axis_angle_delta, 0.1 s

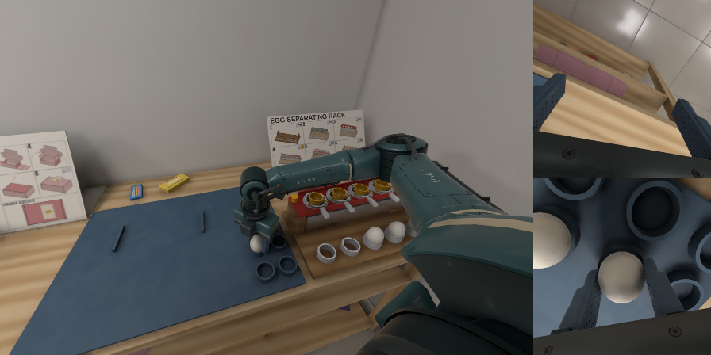R 410 -195 42, -1 0 -100, -90 -44 1, 42. L 314 474 208, 0 0 -100, 0 100 0, 110. Base. Head -31 35. Camera 105 -45 511, 70 -41 -58, -51 -86 0

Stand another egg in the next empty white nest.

right position: 0.1 0.1 0.2; gripper: 4.0
left position: 0.0 0.0 0.0
base: 0.0 0.0 0.0
